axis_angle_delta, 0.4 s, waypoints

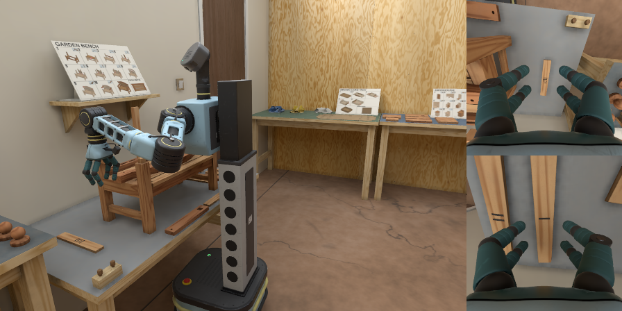R 506 -468 70, 0 0 -100, -7 100 0, 55, tips 19 -36 131, 19 35 131, -19 36 131, -19 -36 131. L 215 469 295, 0 0 -100, 0 100 0, 43, tips 18 30 131, 19 -30 131, -19 -30 131, -19 30 131. Base. Camera -605 1190 648, 38 -88 -27, -92 -39 -3

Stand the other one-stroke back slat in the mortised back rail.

right position: 0.0 0.0 -5.7; rotation: -0.50 0.04 -0.87 0.4; gripper: 5.5; thumb: 0.0 0.0 0.0; index: 0.0 0.1 0.0; middle: 0.0 0.1 0.0; ring: 0.0 0.0 0.0
left position: 0.0 0.0 0.0; gripper: 4.4; thumb: 0.0 -0.1 0.0; index: 0.0 0.0 0.0; middle: 0.0 0.0 0.0; ring: 0.0 -0.1 0.0
base: 0.0 0.0 0.0
